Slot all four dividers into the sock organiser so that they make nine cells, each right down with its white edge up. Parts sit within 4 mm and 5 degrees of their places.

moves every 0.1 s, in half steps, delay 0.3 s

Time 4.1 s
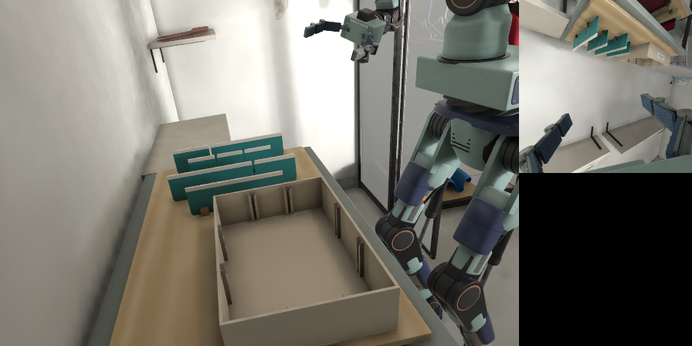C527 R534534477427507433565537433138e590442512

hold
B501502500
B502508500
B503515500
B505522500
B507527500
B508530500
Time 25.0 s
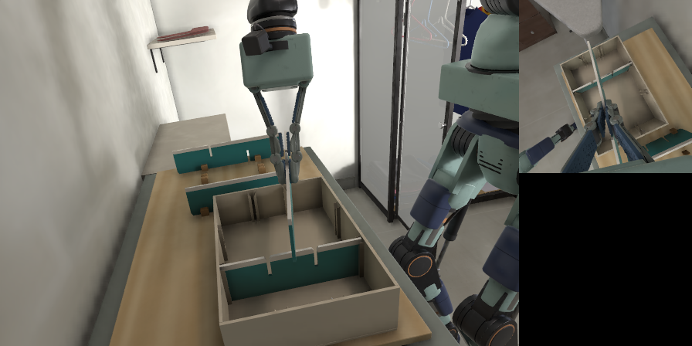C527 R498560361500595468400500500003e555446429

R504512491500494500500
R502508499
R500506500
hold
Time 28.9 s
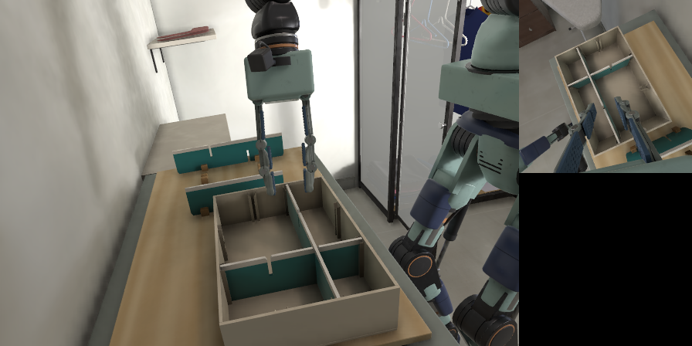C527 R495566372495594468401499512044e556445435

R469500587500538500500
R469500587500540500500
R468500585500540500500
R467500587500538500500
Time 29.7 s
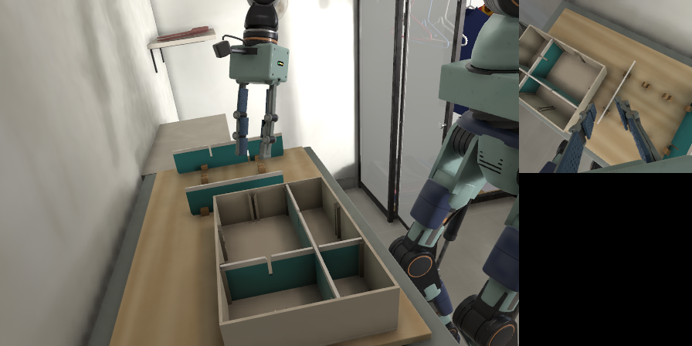C527 R481566410479594474424500565044e561442444

R469502587500538500500
R469500587500538500500
R469500587501540502500
R468500585501540502500
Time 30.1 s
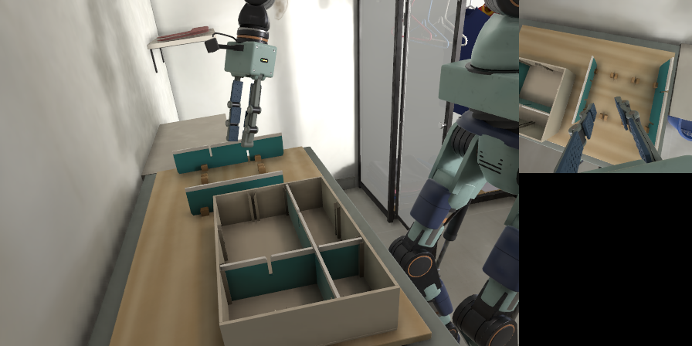C527 R474566429472594482446500584044e561443447

R471504579500534500500
R476508570500530500500
R483512549502522501500
R489514528502514501500
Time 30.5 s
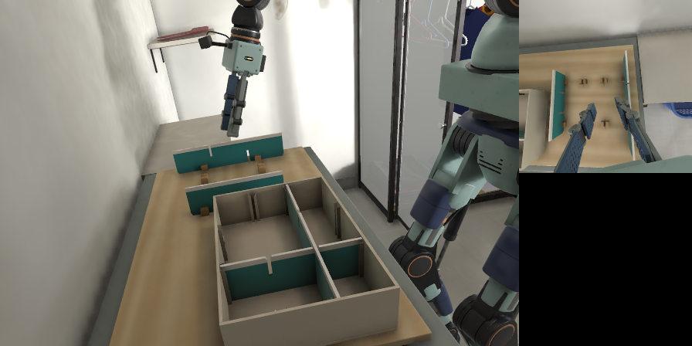C527 R467566448467594490473500596044e558446448

R495512513
R499510504
R500508500
hold
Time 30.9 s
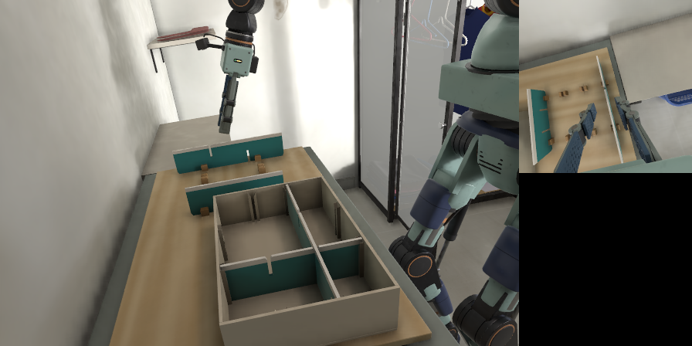C527 R464568457467594495487500599044e555448449

hold
hold
R501512498
R501528498
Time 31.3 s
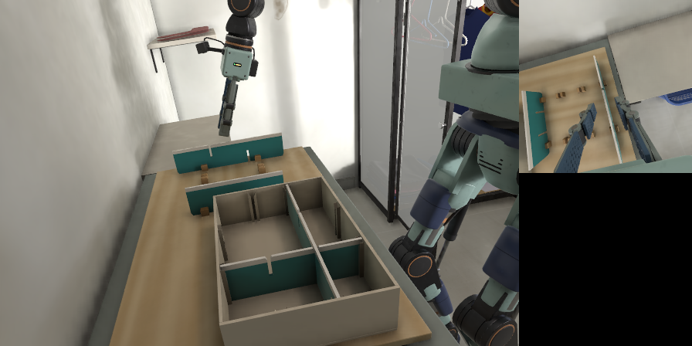C527 R464570457467594495487500599044e555449449

R501548498
R498558499499500502484
R500552500
R500536500
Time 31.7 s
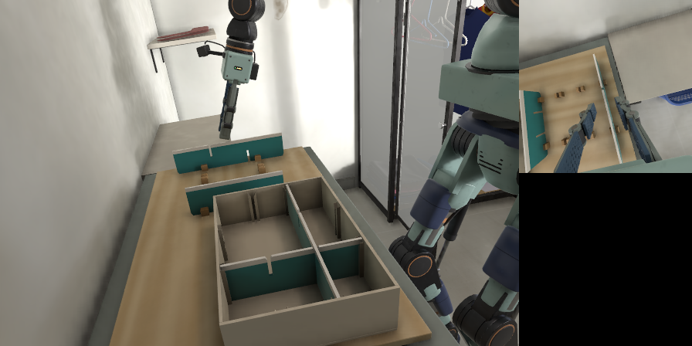C527 R464574457467594495487500599044e553451449

R500516500
R500504500
hold
R500498500500500500472
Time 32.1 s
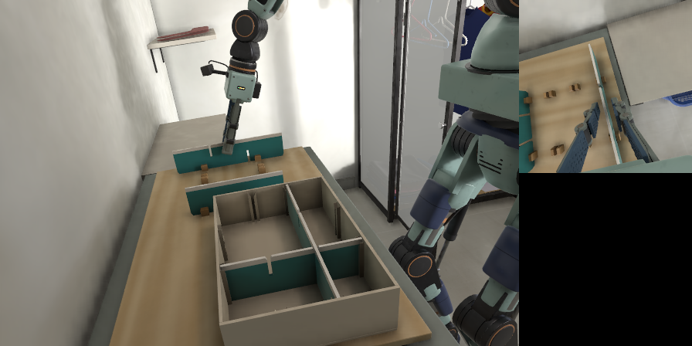C527 R464584457466594495487500599028e549456451

R500500500
R500502500
hold
hold
hold
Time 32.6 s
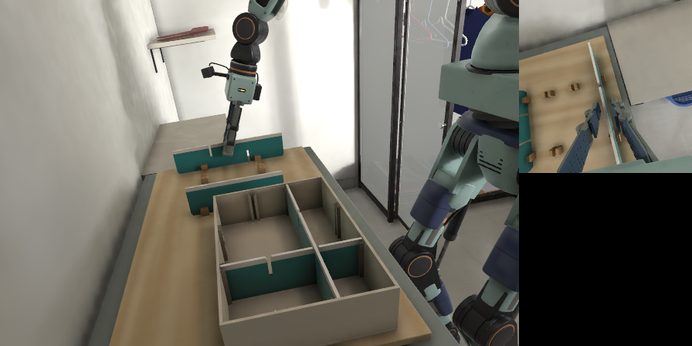C527 R464584457466594495487500599014e549456451

hold
hold
R500488500
R500474500
R500448500
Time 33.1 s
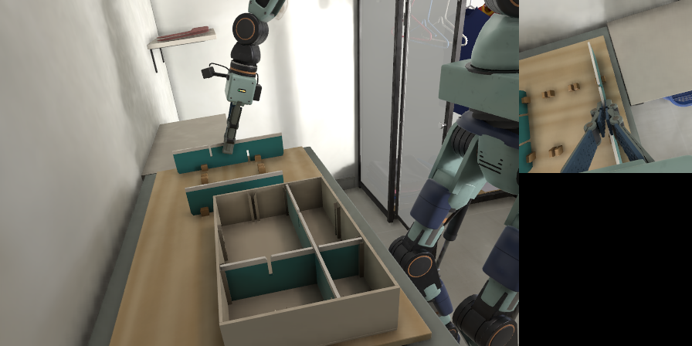C527 R464584457466594495487500599003e549456451

R501430498
R501420490500504500500
R504424478500510500500
R506444460501518498500
